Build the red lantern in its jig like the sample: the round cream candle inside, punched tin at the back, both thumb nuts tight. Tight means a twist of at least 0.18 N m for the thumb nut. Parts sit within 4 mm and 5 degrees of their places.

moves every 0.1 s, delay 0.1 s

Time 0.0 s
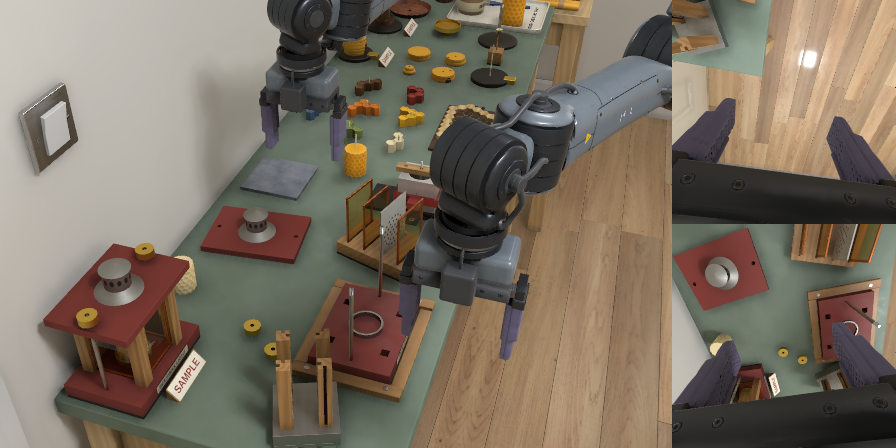C537 R486653504500600500594500466094e534606578 L529647399500600500594500467094e595598461

hold
L505501500
L514503499500500500464
L528507498
L541509497
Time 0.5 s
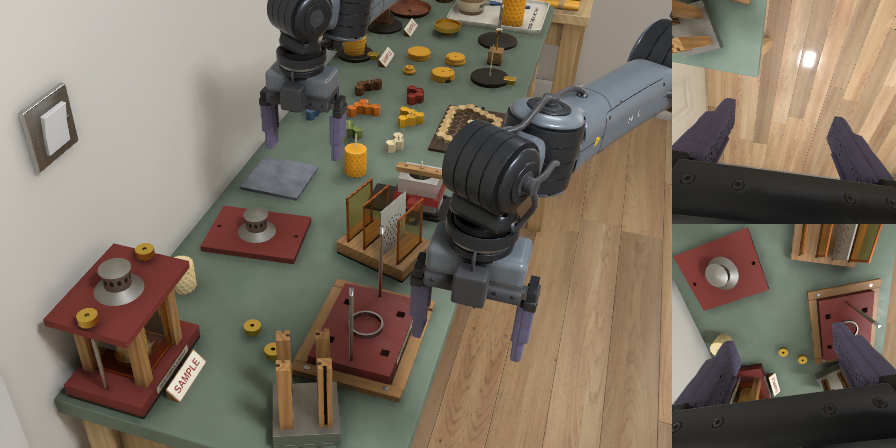C537 R486653504500600500594500467094e534606578 L536648398500600500594500467085e600601462

L551511497
L555512496
L554512496
L552511496
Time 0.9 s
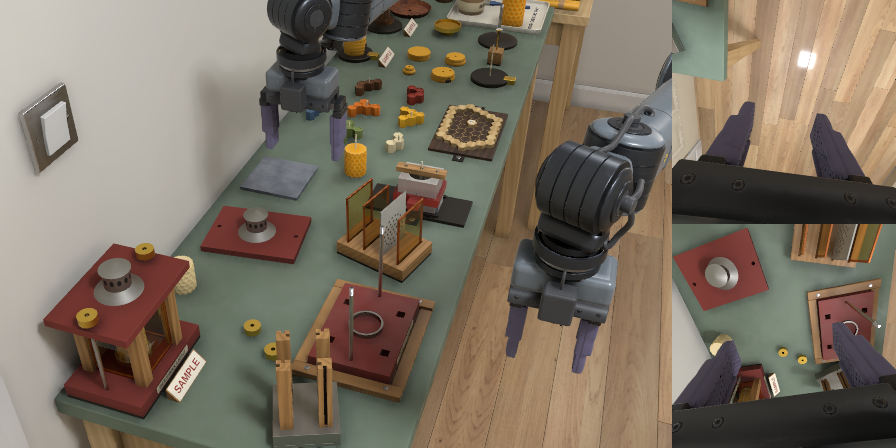C537 R486653504500600500594500467094e534606578 L559653397500600500594500467058e613609469

L543509497
L530506498
L515503499
L505502500
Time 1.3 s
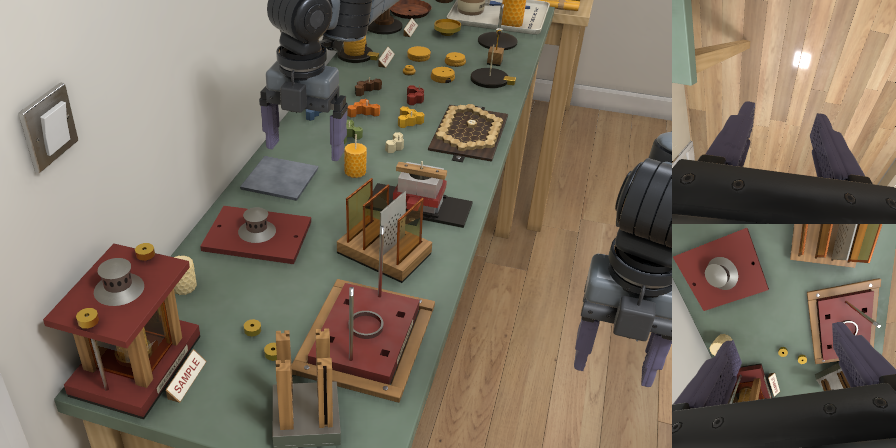C537 R486653504500600500594500466094e534606578 L573656396500600500594500467058e619612473

L501501500
L500500500
hold
B500499497
B499497490
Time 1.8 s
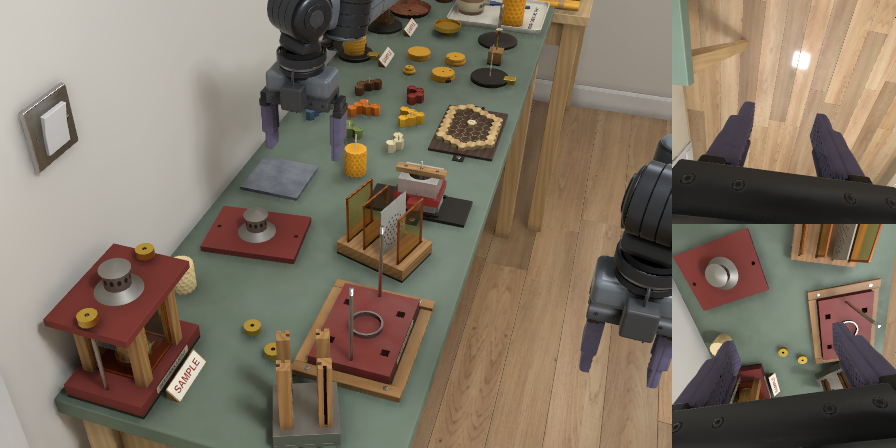C537 R486653504500600500594500466094e534606578 L573657396500600500594500467058e619612473

B497495480
B495492470
B494490460
B493488452
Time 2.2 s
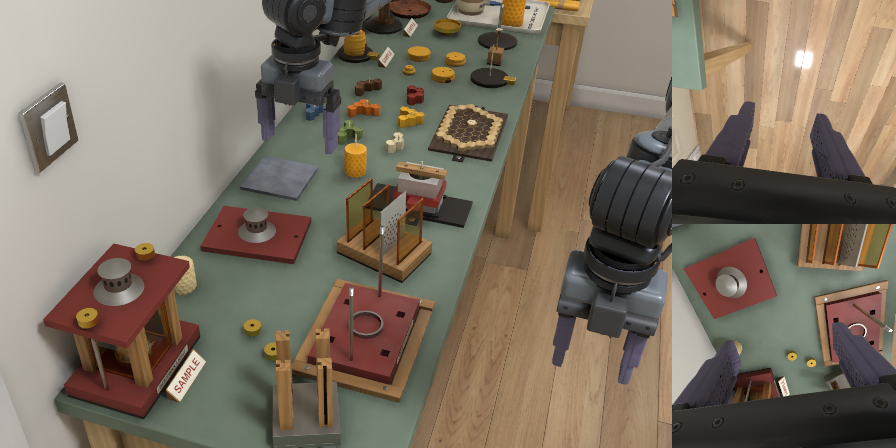C537 R482653513500600500592500460094e536606585 L562656399500600500592500460058e612612472

B492486445
B491484438
B490482432
B489481427
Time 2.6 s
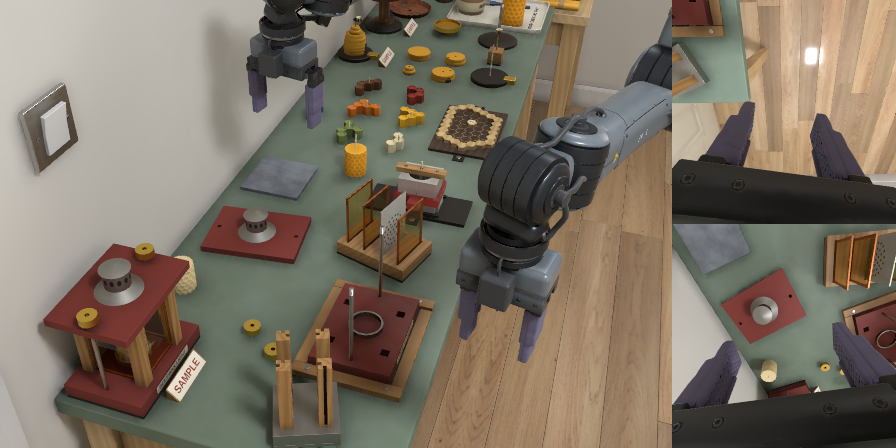C537 R476653536500600500583500444094e543606599 L534656410500600500583500444058e596612474

B489481424
B488481422
B488481422
B488480423
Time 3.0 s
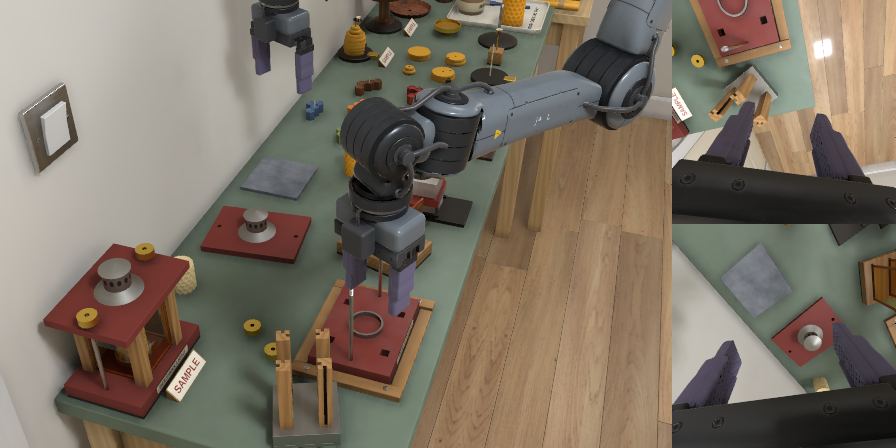C537 R475653569500600500567500426094e555606614 L502656432500600500567500426058e577612480

B489481424
B489482428
B490483433
B491484438
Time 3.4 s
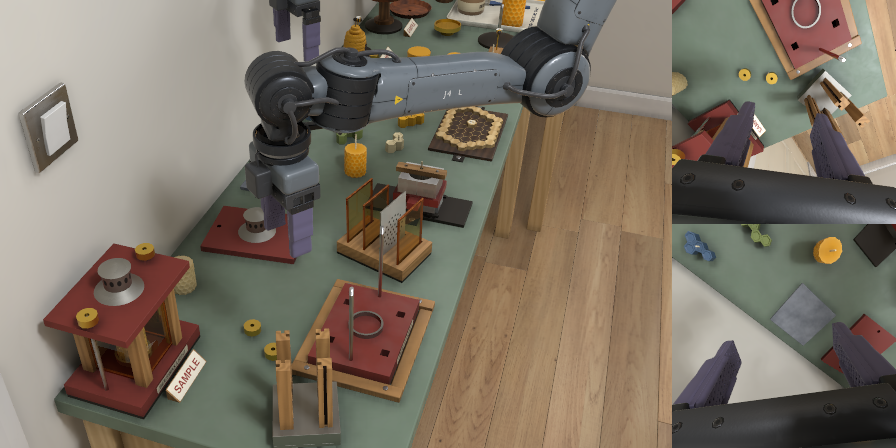C537 R482653599500600500549500413094e569606625 L476656461500600500549500413058e560612489

B492486444
B493488452
B495490462
B496492471
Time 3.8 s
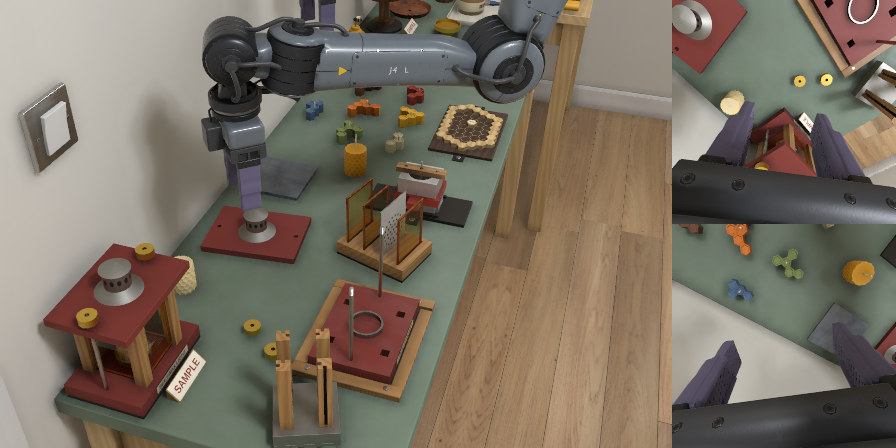C537 R491653620500600500534500406094e580606630 L462657484500600500534500406058e551612498

B497495480
B499498490
hold
hold
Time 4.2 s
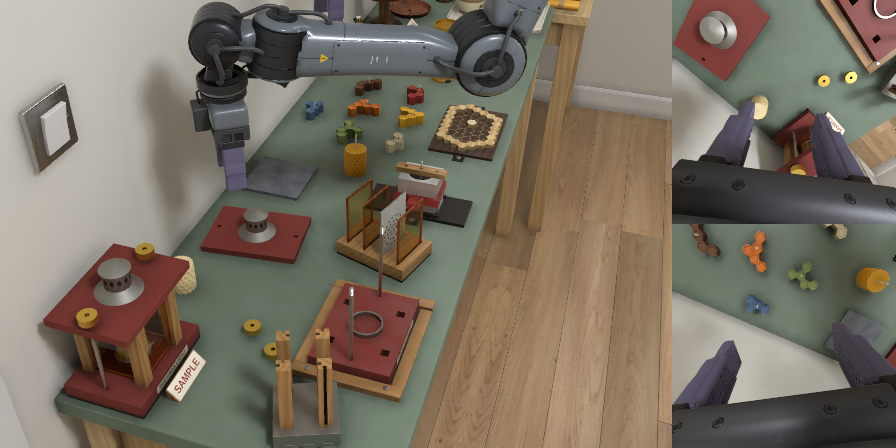C537 R494653626500600500529500404094e583606631 L459657492500600500529500404058e548612500

hold
hold
hold
L497507501500502503500
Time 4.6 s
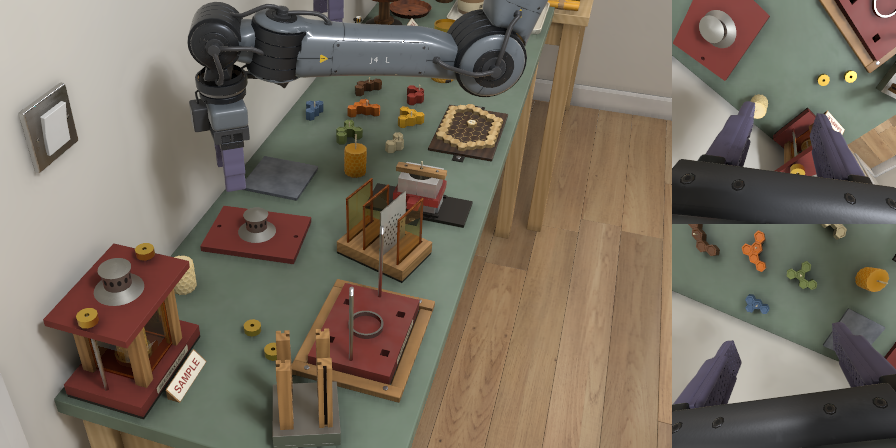C537 R494653626500600500529500404094e582606632 L459657491500600500529500404058e548612500

L492517501500504506500
L486532502500508510500
L479543503500511515500
L477550504499513518500
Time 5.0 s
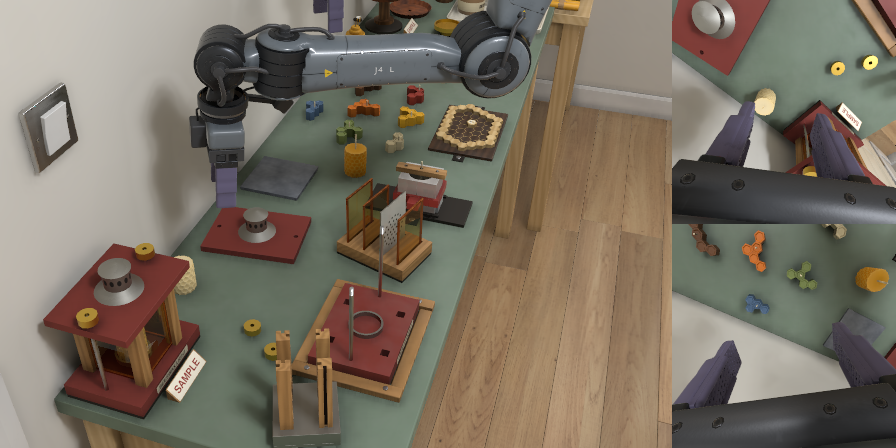C537 R494653626500600500529500404094e582606632 L454667492488599501520503402058e550613500

L476552504498514519500
L477550504498513519500
L478545504497512518500
L484534503497509514500
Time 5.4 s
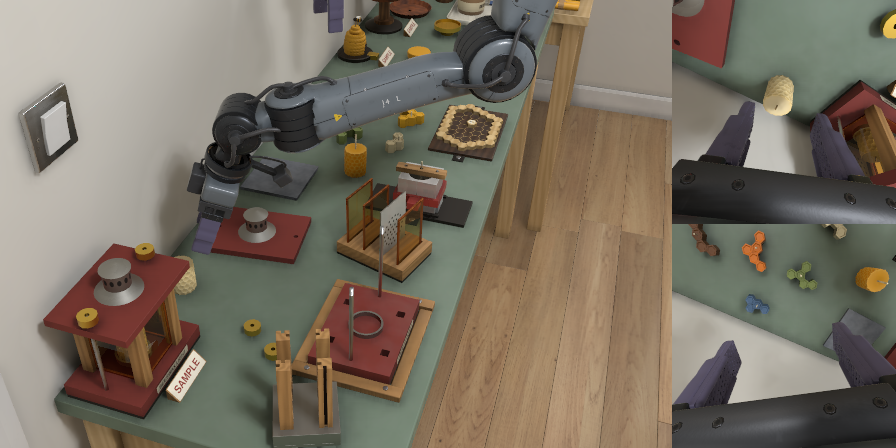C537 R494653626500600500529500404094e582606632 L444689494462593503500503400058e551613498

L490521501498506509500
L495509500
hold
L499500500500500501500
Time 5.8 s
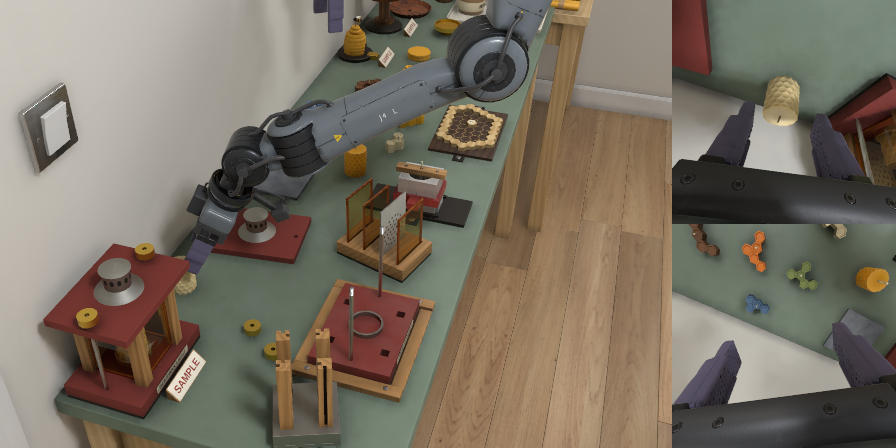C537 R494653626500600500529500404094e582606632 L440697495453588504492500400058e549612495

L500500500
hold
L500500500
L498503501
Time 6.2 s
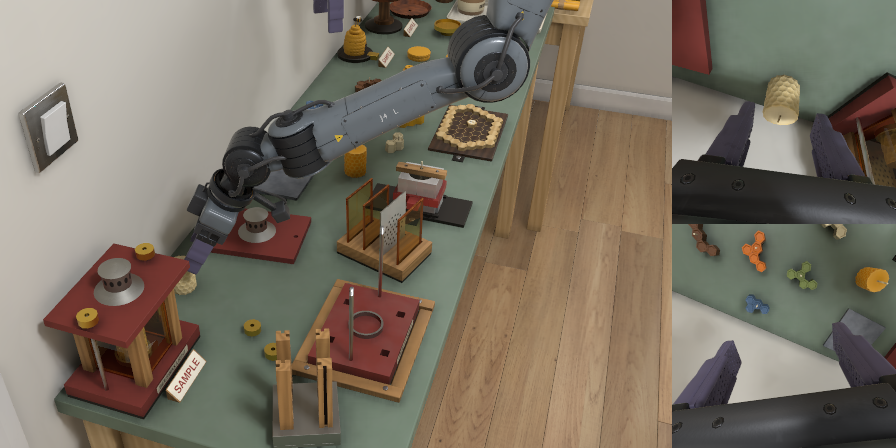C537 R494653626500600500529500404094e582606632 L440697495452588504492500400058e549612495

L496507502
L493512502
L491517501
L490517500
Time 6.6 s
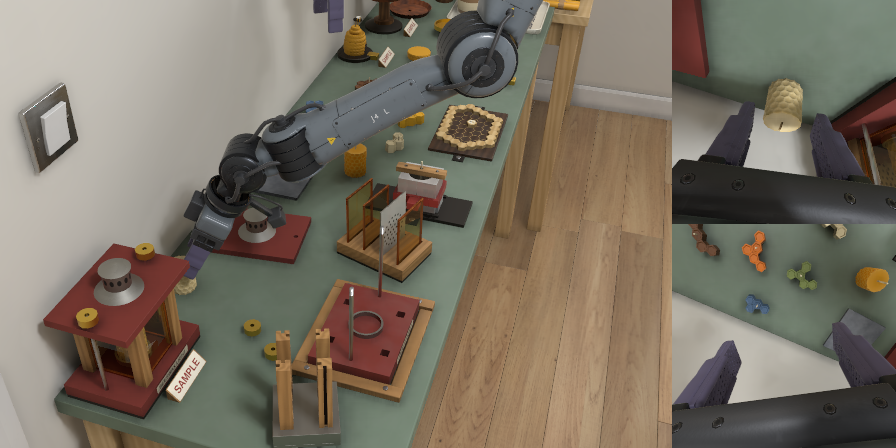C537 R494653626500600500529500404094e582606632 L437702495452588504492500400058e542609496

L491515501500500500479
L495509501
L498504500
hold
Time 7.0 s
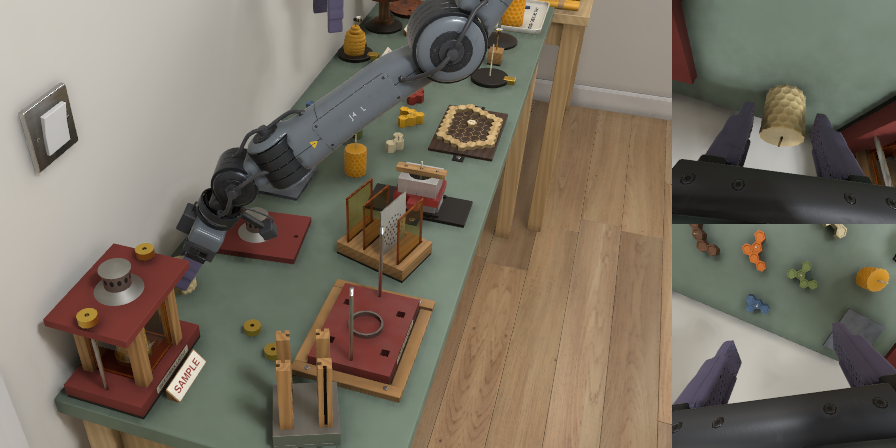C537 R494653626500600500529500404094e582606632 L434706496452588504492500400055e534605496

L500500500
hold
hold
L500500500500500500494
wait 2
L504491500
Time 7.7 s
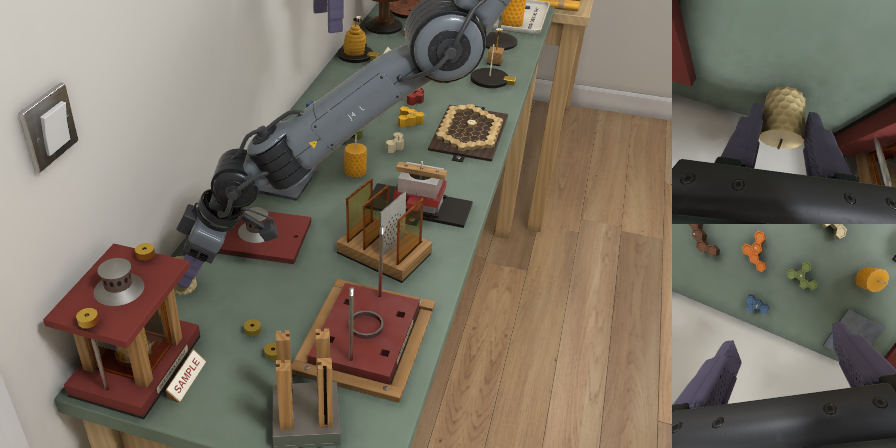C537 R494653626500600500529500404094e582606632 L435707496452588504492500400043e534605496

L509482499
L515476499
L516471497
L518475492
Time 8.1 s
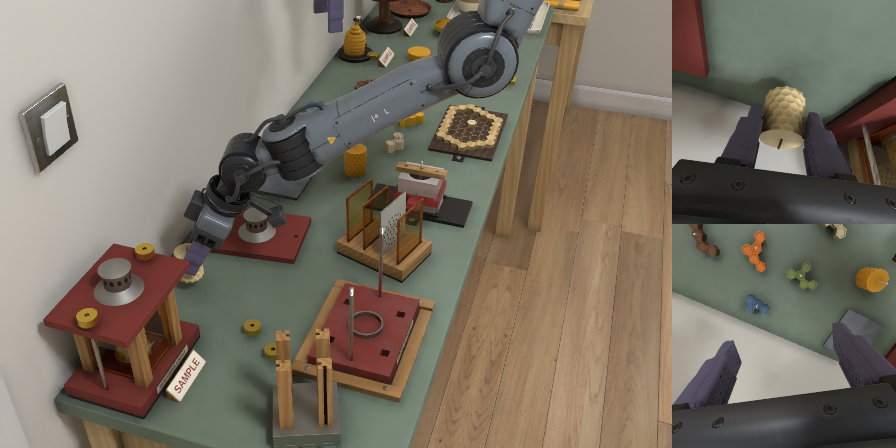C537 R494653626500600500529500404094e582606632 L440697495452588504492500400043e549612496

L520483484
L531491475
L543496467
L552498465
